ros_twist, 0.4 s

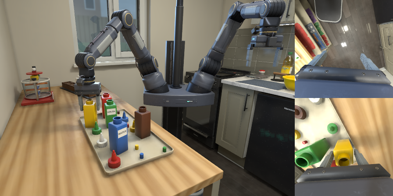R 441 -479 97, 0 0 -100, 8 -100 0, 66. L 431 309 305, 0 0 -100, 0 100 0, 110. Base. Camera 1247 -202 395, -96 0 -29, 0 100 0

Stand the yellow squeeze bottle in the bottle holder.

right_twist: {linear: {x: 0.000, y: 0.000, z: 0.000}, angular: {x: 0.00, y: 0.01, z: 0.00}}
right_gripper: {position: 0.047}
left_twist: {linear: {x: 0.000, y: 0.000, z: 0.000}, angular: {x: 0.00, y: 0.00, z: 0.00}}
left_gripper: {position: 0.110}
cmd_vel: {linear: {x: 0.000, y: 0.000}, angular: {z: 0.000}}
